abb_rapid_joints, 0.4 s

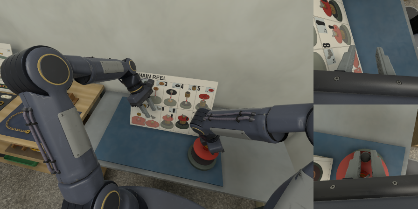R joints -30 34 1 117 -54 62 -40, 395 -141 138, 17 -46 -87, -94 -34 0, 17. L joints 6 27 1 94 9 67 67, 452 177 192, -13 -49 -86, -96 26 0, 38. Torso joints 516. Base. Camera 49 24 728, 63 19 -75, 29 -96 0
T_ROB_R: MoveAbsJ [-30.2,34.3,0.6,116.6,-54.3,62.3,-40.0], vmax, fine, tool0;
T_ROB_R: g_MoveTo 17.4;
T_ROB_L: MoveAbsJ [5.8,27.0,1.1,94.2,8.6,67.5,67.4], vmax, fine, tool0;
T_ROB_L: g_MoveTo 37.7;
Set_torso [516.3];
Set_base [0.0,0.0,0.0];

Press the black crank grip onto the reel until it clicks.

T_ROB_R: MoveAbsJ [-30.3,34.7,0.5,116.4,-54.6,62.6,-39.8], vmax, fine, tool0;
T_ROB_R: g_MoveTo 32.4;
T_ROB_L: MoveAbsJ [5.8,27.1,1.1,94.2,8.6,67.3,67.3], vmax, fine, tool0;
Set_base [0.0,-0.1,0.0];
